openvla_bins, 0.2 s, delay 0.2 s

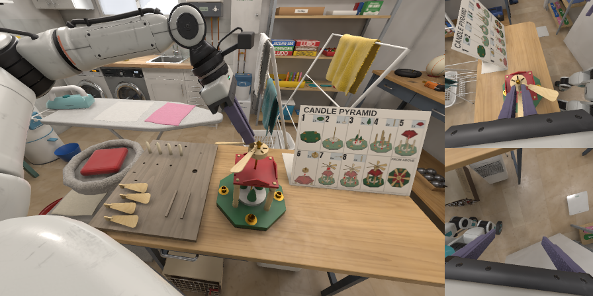R 470 417 87, 0 78 63, 86 32 -40, 128. L 68 -31 420, 50 70 51, -13 64 -76, 14. Base. Head 31 39. Camera 511, 0 -78 -63

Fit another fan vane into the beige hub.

128 128 128 128 128 128 255 93 125 129 127 128 128 28 128 128 128 128 128
